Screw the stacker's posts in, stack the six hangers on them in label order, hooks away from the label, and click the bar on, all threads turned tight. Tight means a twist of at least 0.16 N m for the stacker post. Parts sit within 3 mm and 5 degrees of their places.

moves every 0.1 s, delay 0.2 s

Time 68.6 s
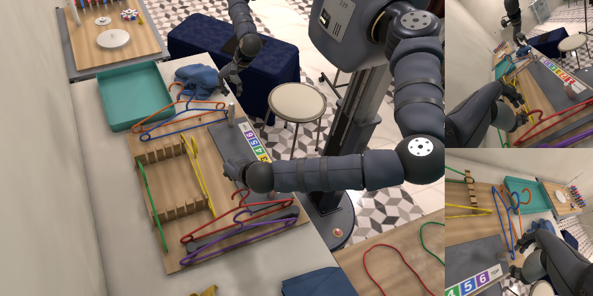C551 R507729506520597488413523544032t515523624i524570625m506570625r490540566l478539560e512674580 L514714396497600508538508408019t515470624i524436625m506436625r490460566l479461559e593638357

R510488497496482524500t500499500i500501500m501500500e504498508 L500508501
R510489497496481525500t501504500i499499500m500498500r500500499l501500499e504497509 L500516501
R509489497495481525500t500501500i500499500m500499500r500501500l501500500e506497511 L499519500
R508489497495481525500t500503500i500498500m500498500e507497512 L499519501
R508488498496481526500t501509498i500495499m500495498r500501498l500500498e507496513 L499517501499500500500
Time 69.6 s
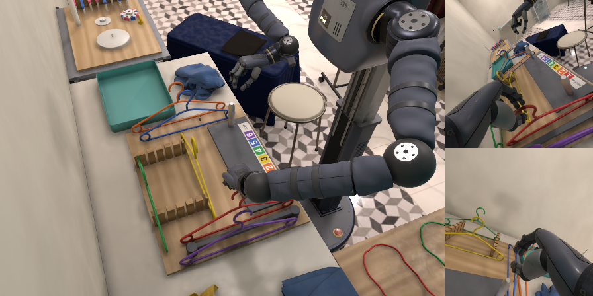C551 R513717502453581465417446486019t515530624i524565625m506564625r490540565l478539559e518671590 L513725396497600507537507408013t515467624i524439625m506439625r490460566l479461559e590643359

R506491498496481525500 Lt500498500i500502500m500502500
R506492498496483523500 L500500500501500501500t500496499i500502500m500502500
R504493498497486517500 Lt501490497i499505498m500505498r500500497l500500498
R503495499498490512500 L500498499501500500500t502484494i498508497m500507496l501500497
R502497499498495506500 L500491499r500500497
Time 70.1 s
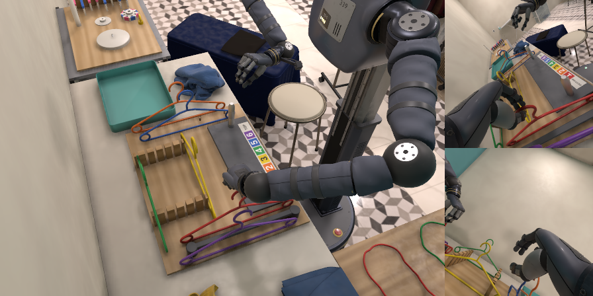C551 R517711500439553441457415469024t515528625i524566626m506566625r490540566l479539560e518666594 L513725396497600507537508408006t515464624i524442625m506442625r490460566l479461559e590643359

L500481500r500500497l501499497
R500500500500500500500 L501470501r500500497
L501461500r500500497l500500498e507481495
L500453500r500500497l500500498e508478495
L500448500e508479496
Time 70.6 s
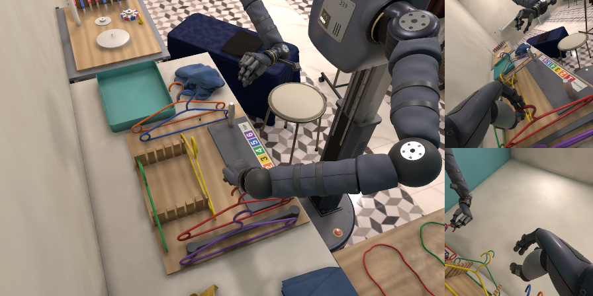C551 R517710500439544434469410468024t515527625i524566626m506566625r490540566l479539560e517665594 L513720396497600508537509408003t515461623i523443625m507443624r490460562l479460555e592640358

L500445501r500499498l500499498e510478496
L500447502500498499500
L497458511500492498500
L495471518500487496500r499499499l500499499
L496486515500491497500
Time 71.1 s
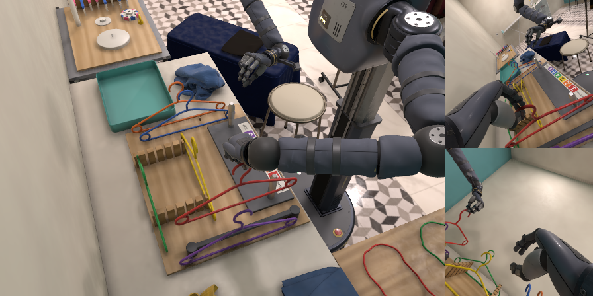C551 R517710500439545434469411467024t515527625i524566626m506566625r490540566l479539560e517665594 L513691397497600508538509408003t515461623i523443625m507443624r491459558l479459552e597629356

L498495506
L500500500500499500500t501486495m499506498r500499499
hold
hold
L497498511500493498500
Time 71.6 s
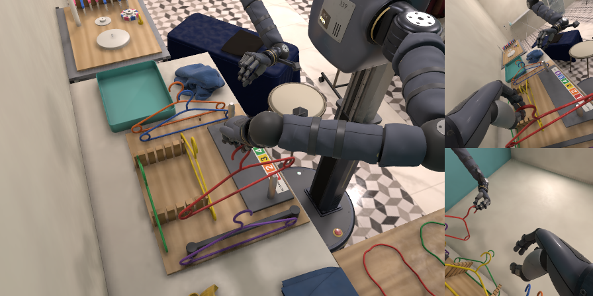C551 R517710500439545434469411468024t515527625i524566626m506566625r490540566l479539560e517665594 L512683402499600507550507413003t515461623i523443625m506443624r490459557l478458551e597626355

L494496522499485495500
L493494527499482495500e491486502
L493494527499481495500
L493495526499481495500
L493495525499481495500
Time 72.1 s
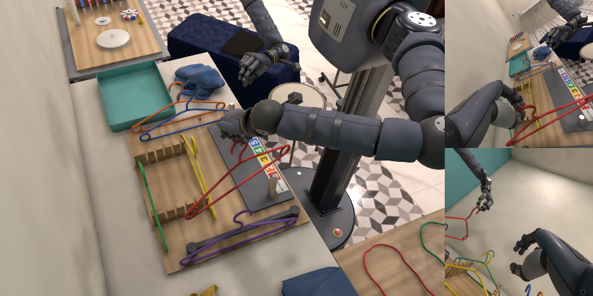C551 R517710500439545434469411467024t515527625i524566626m506566625r490540566l479539560e517665594 L510682409503600507564503423003t515461623i523443625m506443625r490458556l478458551e594623356

L493495525499481495500
L493495526500481495500
L494495526500481494500
L493495526499481494500
L493495526499481495500
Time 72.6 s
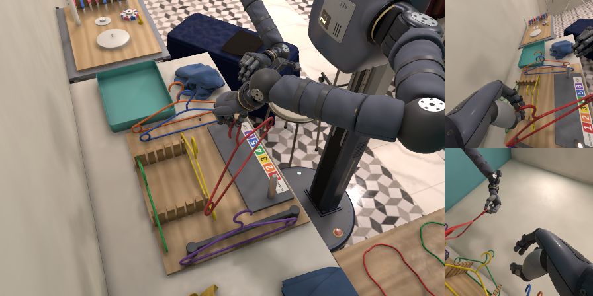C551 R517710500439545434469411467024t515527625i524566626m506566625r490540566l479539560e517665594 L507680421509599507584496447003t515461623i523443625m506443625r490458556l478458551e585615359

L494495526499481495500
L494494525499481495500
L493495525499481494500e470485520
L493495525499481494500e470484523
L493495525499481495500
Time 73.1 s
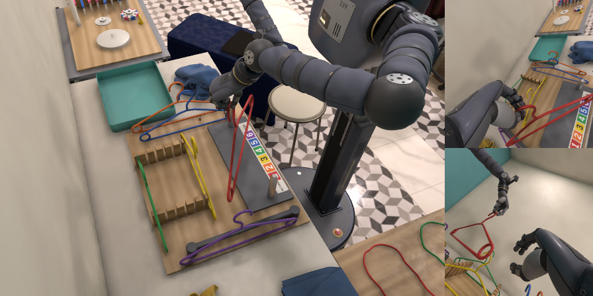C551 R517710500439545434469411467024t515527625i524566626m506566625r490540566l479539560e517665594 L504677435516598510597486478003t515461623i523443625m506443625r490458556l478458551e571609366

L494495526499481495500
L493495526499481495500
L493495525499482495500
L494495525499482495500
L494495525500481494500e478490531
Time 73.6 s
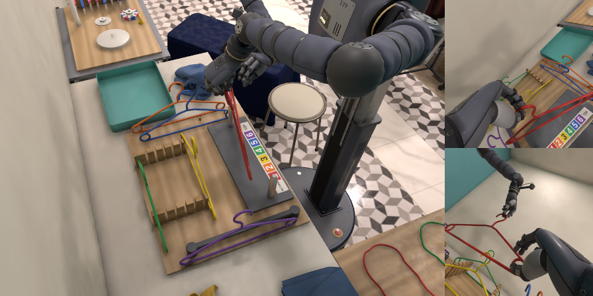C551 R517710500439545434469411467024t515527625i524566626m506566625r490540566l479539560e517665594 L500674450522596515596475516003t515461623i523443625m506443625r490458556l478458551e555602379

L494495525500481494500
L494495525499482495500
L494495525499482495500
L494495523499483495500
L495496521499484495500
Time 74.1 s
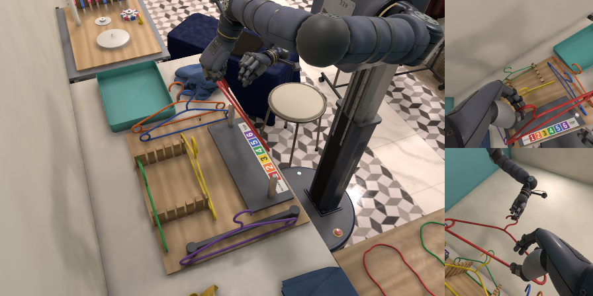C551 R517710500439545434469411467024t515527625i524566626m506566625r490540566l479539560e517665594 L496672463525594522582467547003t515461623i523443625m506443625r490458556l478458551e544598395

L496496517499487496500
L497497512500491497500
L499499506500495499500
L500500502
hold
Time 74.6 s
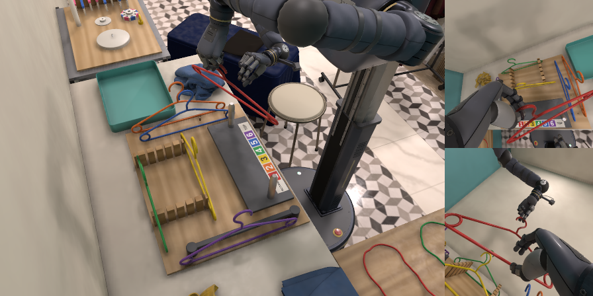C551 R517710500439545434469411468024t515527625i524566626m506566625r490540566l479539560e517665594 L494669474526593527564462567003t515461623i523443625m506443625r490458556l478458551e537597409

hold
hold
hold
R499499500
R499499500
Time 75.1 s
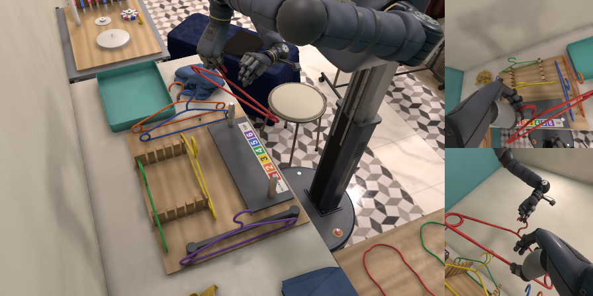C551 R517710500439545434469411467024t515527625i524566626m506566625r490540566l479539560e517665594 L494669474526593528563462568003t515461623i523443625m506443625r490458556l478458551e537597409

Lt501487495m500507496r500499499
hold
hold
R496503496499500501500
R492507491
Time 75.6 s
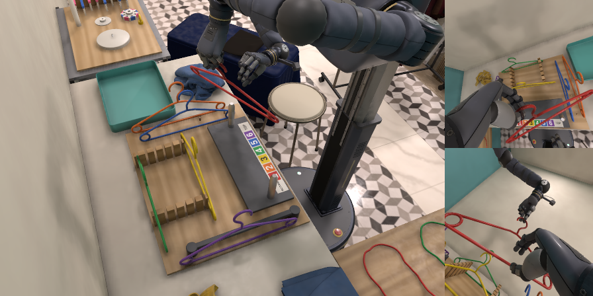C551 R517709500439545434469411467024t515527625i524566626m506566625r490540566l479539560e517665594 L494669474526593528563462568003t515462623i523443625m506444624r490457556l478458551e537597409

R489510486499500501500
R488510485499500501500
R488509486
R490508489e493505488
R492507491
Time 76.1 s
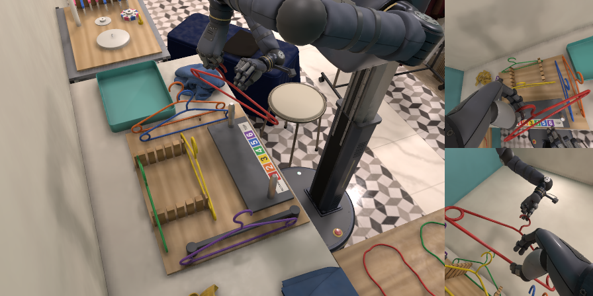C551 R514713496438543434471410469024t515527625i524566626m506566625r490540566l479539560e515668590 L494669474526593528563462568003t515462623i523444625m506444624r490457556l478458551e537597409

R493505492
R495502495
R498501498
hold
Rt500505500i500495500m500495500
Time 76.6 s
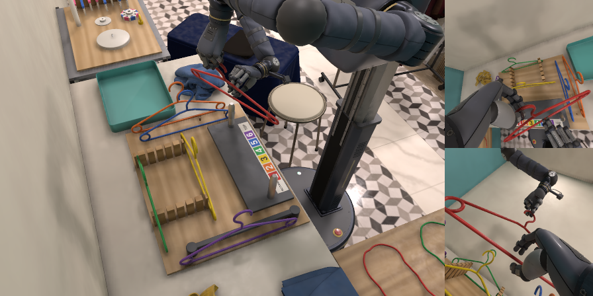C551 R508716490438542434471409469024t515527625i524566626m506566625r490540566l479539560e513670585 L493669474526593528563462568003t515462623i523444625m506444624r490457556l478458551e537597409

Rt500506500i500494500
Ri500494500m500494500 Lt502486495m499506498
Rt500505500i500494500m500494500
Rt500505500i500494500m500494500
Rt500505500i500494500m500494500
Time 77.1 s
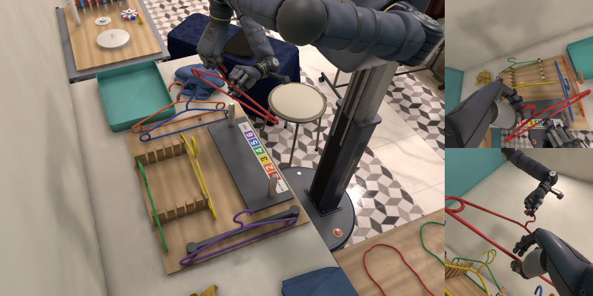C551 R508716490438542434471409469013t515533625i524561626m506561626r490540566l479539560e513670585 L493669474526593528563462568003t515462623i523444625m506444624r490457556l478458551e537597409

Rt500505500i500499500m500499500
Rt500505500i500500499m500500499
Rt500505500
Rt500506497i499494498m499494498r500501499
Rt500507496i499492498m499493498r500500497l500500498
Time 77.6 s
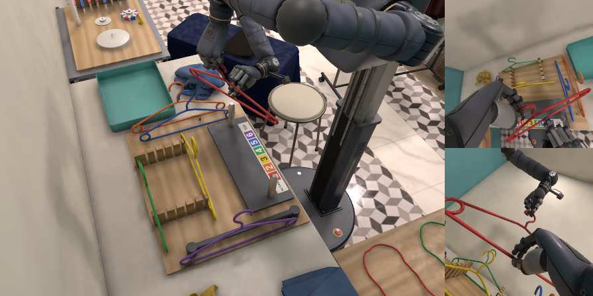C551 R508716490438542434471409469002t515540625i524556626m507556626r490540566l479539560e513670585 L494670474526593528563462568003t515462624i523444625m505444624r490457556l478458551e537597409

Rt500507497l501500497
Rt501507498i499494499m500494498r500500497
Rt501507497m500494497r500500497l501501497
Rt501508497i498494498r500500497
Rl500500498
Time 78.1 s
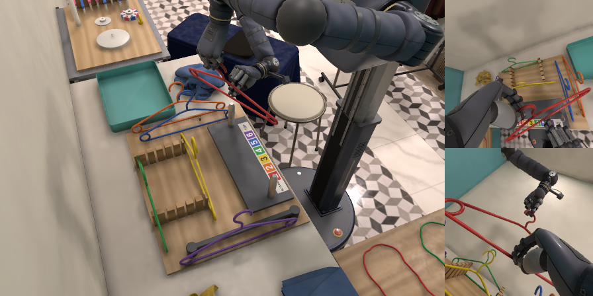C551 R508716490438542434471409469000t515544623i524552625m506554625r490540563l479539557e513670585 L494670474526593528563462568003t515462624i523444625m505444624r490457556l478458551e537597409

Rt501502499i499500499m500498498r499500500l501500500
Rt501491501i501508500m500507500r500500503l500499502
Rt500484501i502515501m500512500r500500504l500499504
Rt500484502i501513501m500512501r500501503
Rt500490501r500500502
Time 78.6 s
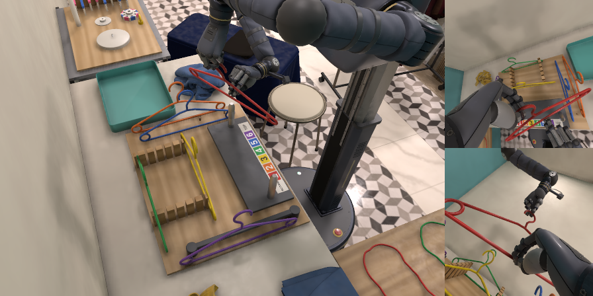C551 R508716490438542434471409469000t515544623i523552625m506554625r490540561l479540555e513670585 L494670474526593528563462568003t515462624i523444625m505444624r490457556l478458551e537597409

Rr500500502l500500501 Lt501485495i500506498
Rl500500501
hold
hold
hold
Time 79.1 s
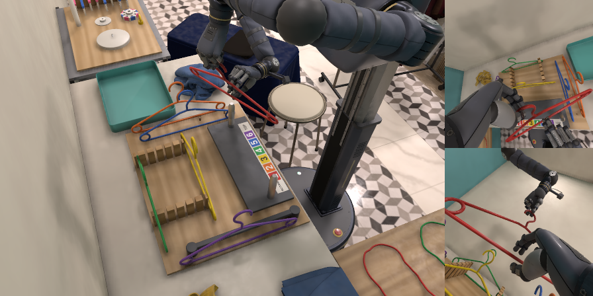C551 R508716490438542434471409469024t515528624i524566626m506567626r490540566l479539559e513670585 L493669474526593528563462568003t515462624i524444625m505444625r490457556l478458551e537597409

hold
hold
hold
R501499501
R506497505
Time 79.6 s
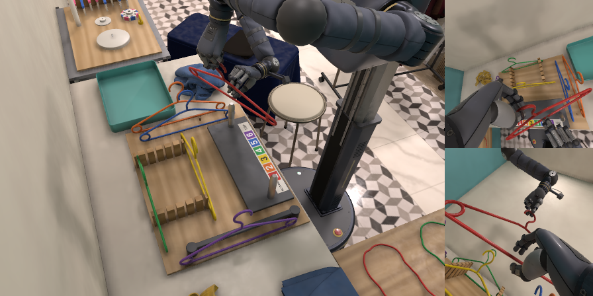C551 R508716490438542434471409469024t515527624i524566626m506567626r490540566l479539559e513670585 L493669474526593528563462568003t515462624i524444625m505444625r490457556l478458551e537597409

R510494510
R512492513
R511492512
R507495507
hold
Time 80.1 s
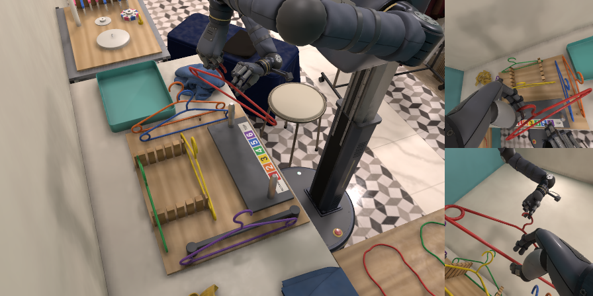C551 R512714493438542434471409469024t515527624i524566626m506567626r490540566l479539559e514669588 L493669474526593528563462568003t515462624i524444625m505444625r490457556l478458551e537597409

hold
hold
hold
R496504495498499502500
R492507490497499503500
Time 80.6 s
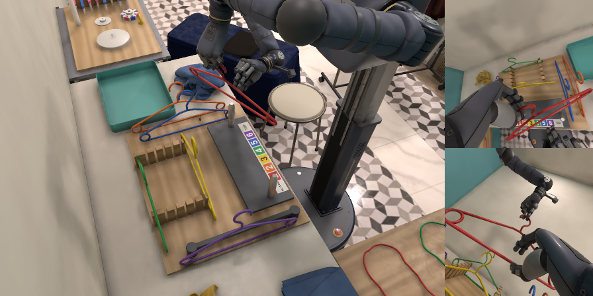C551 R513713495438542434471409469024t515527624i524566626m506567626r490540566l479539559e515668590 L493670474526593528563462568003t515462624i524444625m505444625r490457556l478458551e537597409

R490508488497500503500
R490508488
R491507489
R492504491
R495502495
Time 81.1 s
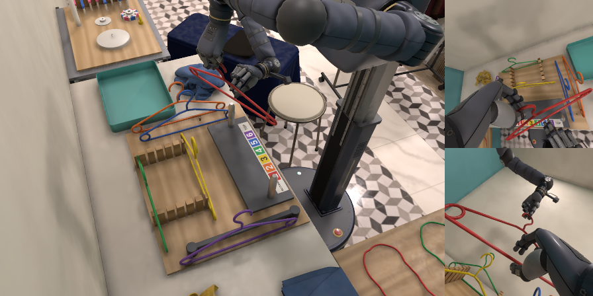C551 R509716491437538432475407472024t515527624i524566626m506567626r490540566l479539559e514672585 L493669474526593528563462568003t515462624i524444625m505444625r490457556l478458551e537597409

hold
hold
Rt500505500i499494500m500495500
Rt500506500
Ri500493500m500494500
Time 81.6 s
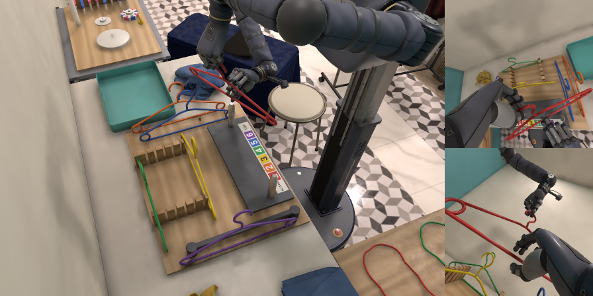C551 R507717488437538432474407472024t515527624i524566626m506567626r490540566l479539559e513673583 L493669474526593528563462568003t515462624i524444625m505444625r490457556l478458551e537597409

Rt500505500i500493500m500494500
Rt500504500i500493500m500494500
Rt500505500i500493500m500494500
Rt500505500i500498499m500494500
Rt500503499i499495498m500498499
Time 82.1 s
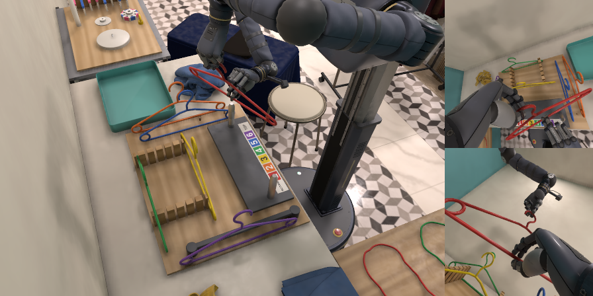C551 R507717488437538432474407472006t515535625i524557627m506557626r490540566l479539559e513673583 L494670474526593528563462568003t515462624i524444625m505444625r490457556l478458551e537597409

Rt501509497i498492497m499495497r500501498l500501499
Rt501515494i497489496m499493495r500500497l501500497
Rt502517493i497488495m499491495l501500497
Rm500492496r500500497l501501497
Ri498489496r500500497l501500497
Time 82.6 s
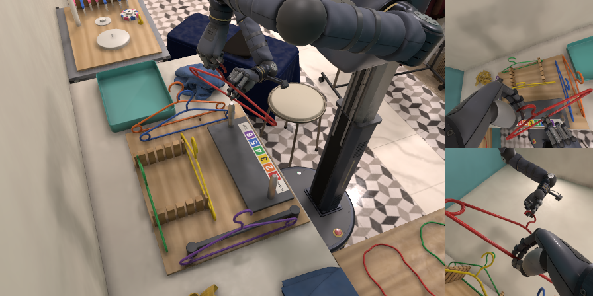C551 R507717488437538432474407472003t515537624i524555626m506556625r490540564l479539558e513673583 L494670474526593528563462568003t515462624i524444625m505444625r490457556l478458551e537597409

Rl500500498
Rr500500497l500500498
Lt501489496i498505498m500504498
Rt501516494r499501497l500501498 Lt500496499i499502500m500501500
Lt500501500i500499500m500499500
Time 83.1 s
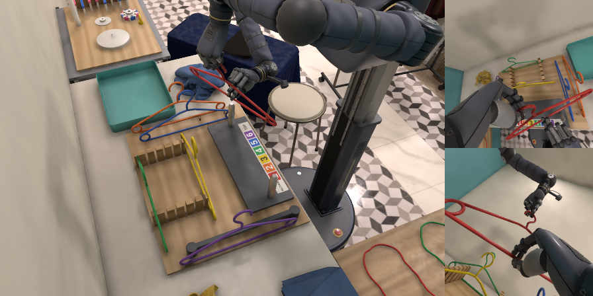C551 R507717488437538432474407472003t516537624i524555626m507555625r491540560l479540554e513673583 L494670474526593528563462568003t515462624i524444625m505443625r490457556l478458551e537597409

Lt500502500i501498500m500498500
Rr500501499l500501499 Lt500503500i501497500m500497500
Lt500504500i500496500m500496500
Lt500508500i500493500m500493500r500502504l500501501
Rr500501499l500501499 Lr500501503l500502505
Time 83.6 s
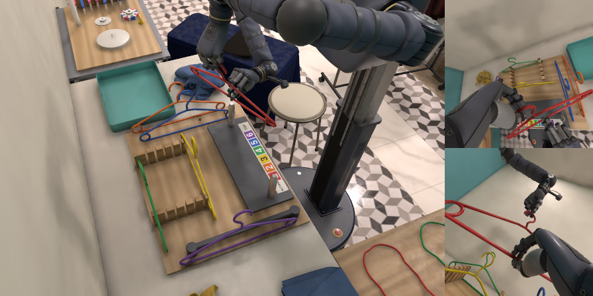C551 R507717488437538432474407472003t515537624i524554626m507555625r490541557l478541552e513673583 L493669474526593528563462568010t515465624i525441625m506440625r490457556l478458551e537597409

Li500496500r500502507l500501504
Lm501498500r500501504l500501503
Li499499500l501500502
Lr500500502
L500499499m500501500r500500502l500500502
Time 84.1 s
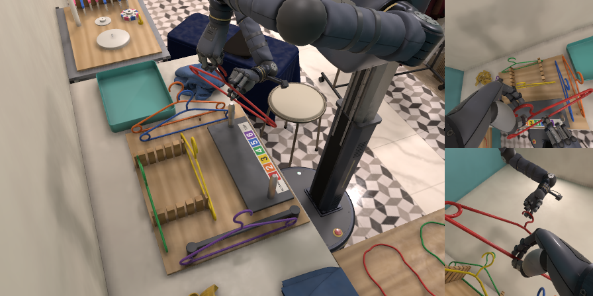C551 R507717488437538432474407472003t515537624i524554626m507555625r490542556l478542551e513673583 L493669474526593528563462568024t515472624i524434625m506433625r490460562l478460556e537597409

L498493497m500501500r500500502l500500502
R501500499 L496485495r500500502e504491499
R503500496502502498500e498501496 L494476493r500500502l500500501
R507499493504504495500 L493472492
R510498489505505492500 L493475492l501500501
R512499486506507490500t503517494r500501500 L495482494
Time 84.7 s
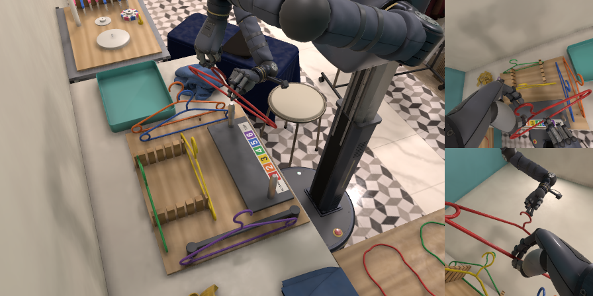C551 R507717488437538432474408472003t515537624i524554626m507555625r490542556l478542551e513673582 L492665473526593528563462568024t515472624i523434625m506434625r490460565l478460558e538594409

R514499484508508488500 L498490497
R515498482509508487500
R515498482509508487500 Ll500501500
R515499482508509487500e504518477 L500500500
R515499482508509487500
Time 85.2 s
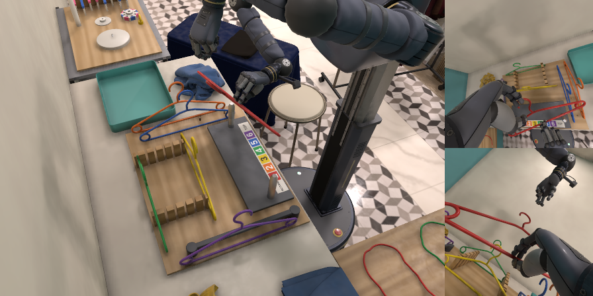C551 R514718481439559447452419465003t515537624i524554626m507555625r490543556l478542551e515678578 L490656470526593528563462568024t515472624i523434625m506434625r490460566l479460559e540592408

R515500481509508487500
R515503482509508487500
R515507482509509487500
R515514483508508488500e514520467
R513521484508507489500e514516471
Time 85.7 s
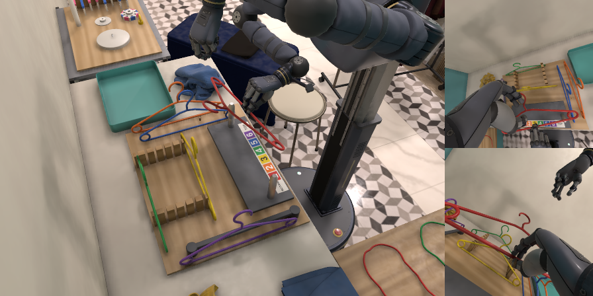C551 R522719472449580467429440463003t515537624i524554626m507556625r490543556l478542551e519689564 L490656470526593528563462568024t515472624i523434625m506434625r490460566l479461559e540591408

R509522488506505492500e512512480
R506518492503503495500e510507489
R503511497501502498500e505503495
Re501501498
Rt504517494
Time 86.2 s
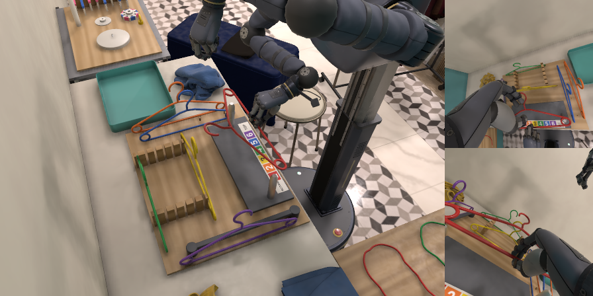C551 R529729465461590483416457465003t515537624i524554626m507556625r490543556l478542551e526697552 L490656470526593528563462568024t515472624i523434625m506434625r490460566l479461559e540592408

hold
hold
hold
R499505500502501494500
R498510499503503489500
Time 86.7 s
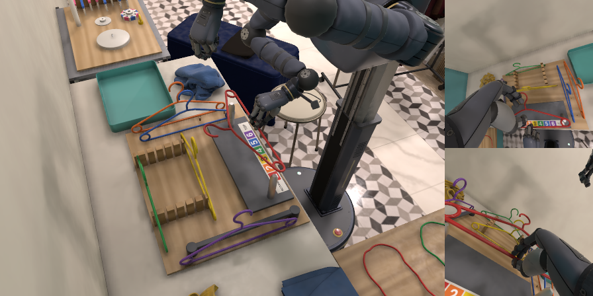C551 R529730465461591483416458466003t516537624i524554626m507555625r490543556l478542551e527697551 L490656470526593528563462568024t515472624i523434625m506434625r490460566l479461559e540592408

R497513499504504488500
R498513499503503489500
R498513500503501491500
R499513500503500493500
R499514500
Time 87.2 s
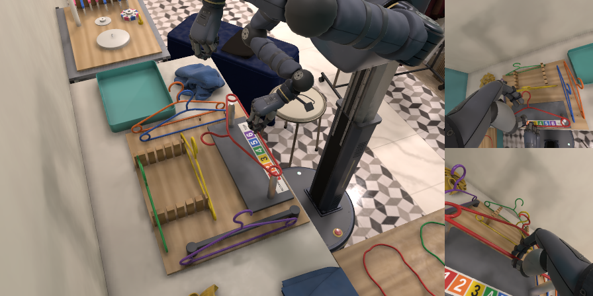C551 R528735465476596489409474468003t516537624i524554626m507555625r490543556l478542551e528698551 L490656470526593528563462568024t515472624i523434625m506434625r490460566l479461559e540592408

R500515500e501500500
R501518500e501500500
R500522500500500500500e503501500
R500533500501500497500e505503500
R499542500501500495500e506504498
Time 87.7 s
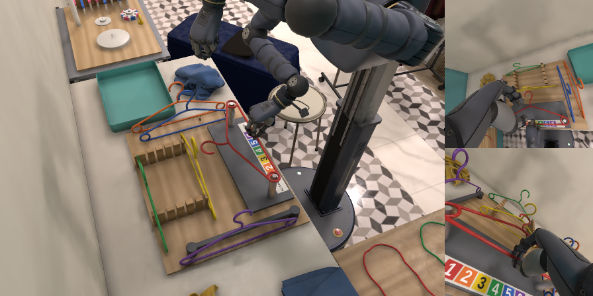C551 R528742465482598492407480468003t516537624i524554626m507555625r490543556l478542551e528698552 L490656470526593528563462568024t515472624i523434625m506434625r490460566l479461559e540592408

R499543500502500495500e506504497
R499538499502500496500e506503495
R500532499501500496500e505503495
R500525500501500497500t502513496i498493497m499494497e504502496
R500514500t501504499i499497499m500498499
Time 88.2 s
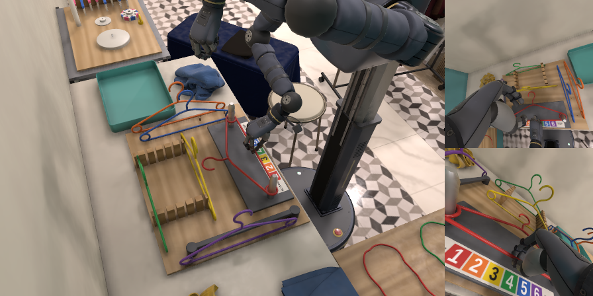C551 R528763465489599495406488467003t516537624i524554626m507556625r490543556l478542551e531700550 L490656470526593528563462568024t515472624i523434625m506434625r490460566l479461559e540592408

Rt500499500i500501500m500501500
Rt501498500i500502500m500502500
Rt501496500i500503500m500503500
Rt500495500i500503499m500503499
Rt500490501i499509499m500506499r500499502l501498502
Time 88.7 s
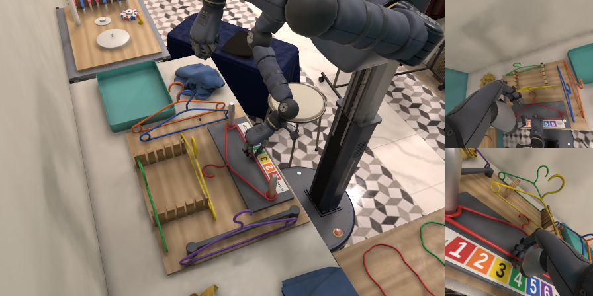C551 R528770465491600496406490467005t515537624i524557626m507558626r490543556l478542551e533700549 L490656470526593528563462568024t515472624i523434625m506434625r490460566l479461559e540592408

Rt500489501i499507499r500498506l500499503
Rt500488501i500504500r500499504l501498506
Rt500490501m499501500r500499503l500499503
Rt500491501r500500502l501498503
Rt499493501l500499503
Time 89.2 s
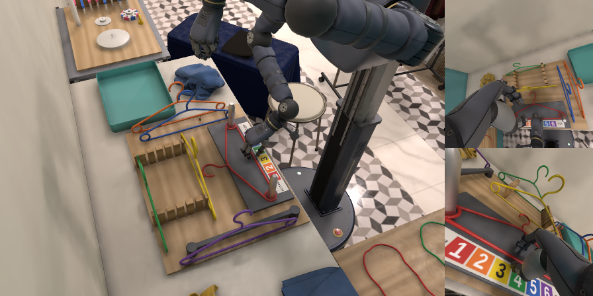C551 R528770465491600496406490467020t515529623i524565625m507564625r490541561l478540554e532700549 L490656470526593528563462568024t515472624i523434625m506434625r490460566l479461559e540592408

Rr500500502
Rr500500502
R501500501t499499501i500499500m500499500r500499503l500500501
R500492501t500502501
R500482501500500500500t500504501
R499472500t500504500i499499500m500499500
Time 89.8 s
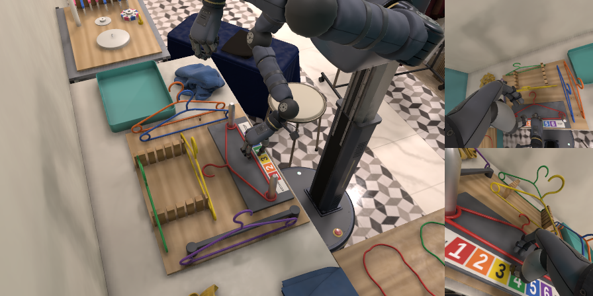C551 R528770465491600496406491467024t515525624i524564626m506564625r490541564l478539559e532700549 L490656470526593528563462568024t515472624i523434625m506434625r490460566l479461559e540592408

R499467501500499500500t500503500i499500500m501500500e489494505
R495465504501496500500e484491508
R489465507502493499500m500501500e479486513
R479466513504487499500e471477522
R470466518505481498500i501500500e464467530
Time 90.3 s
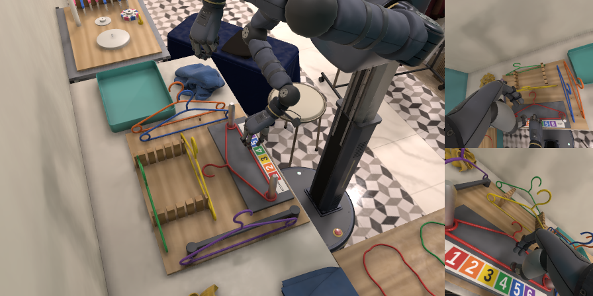C551 R527754466492600496407491464019t515530625i523563626m507564625r490540566l478539559e528698552 L490656470526593528563462568024t515472624i523434625m506434625r490460566l479461559e540592408

R466466522505478498500e462459536
R465465523505477498500
R465465523506476498500
R466465522506476497500
R466466521506477497500
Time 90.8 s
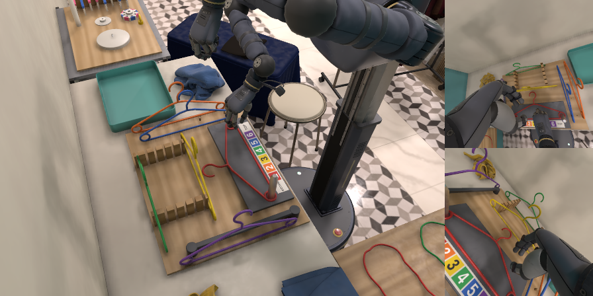C551 R510735477495600503426498432019t515530625i524563626m506564625r490540566l478539559e510680568 L489656470526593528563462568024t515472624i523434625m506434625r490460566l479461559e540592408

R466466522505477498500
R466466523505476498500
R465466523506476497500
R466465522506477497500
R466466522506477497500
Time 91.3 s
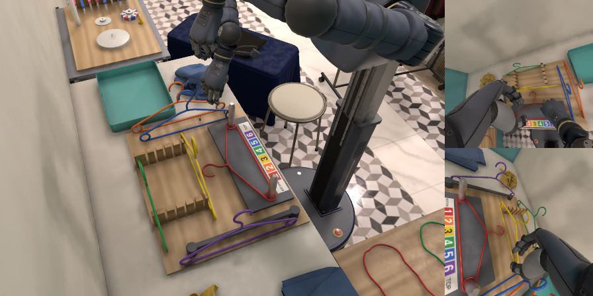C551 R494719487495599510458507410019t515530625i524563626m506564625r490540566l478539559e501653584 L490656470526593528563462568024t515472624i523434625m506434625r490460566l479461559e540592408

R465469523506476498500
R463474524506475498500
R462489525506475497500
R461506525505476497500
R465522523504479498500
